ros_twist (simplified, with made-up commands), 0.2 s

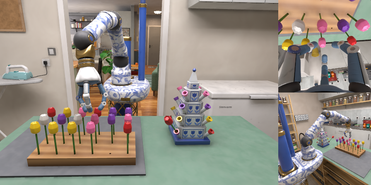R 691 -63 214, 32 14 -94, 43 86 27, 44, tips 0 -30 146, 26 15 147, -26 15 146. Base. Camera 1293 88 452, -96 3 -28, 3 100 1

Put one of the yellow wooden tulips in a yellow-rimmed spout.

twist: {linear: {x: 0.040, y: -0.203, z: -0.058}, angular: {x: -0.32, y: -0.29, z: -0.14}}
gripper: {position: 0.044}
thumb: {thumb_x: 0.000, thumb_y: 0.000, thumb_z: 0.000}
index: {index_x: 0.000, index_y: 0.000, index_z: 0.000}
middle: {middle_x: 0.000, middle_y: 0.000, middle_z: 0.000}
cmd_vel: {linear: {x: 0.000, y: 0.000}, angular: {z: 0.00}}
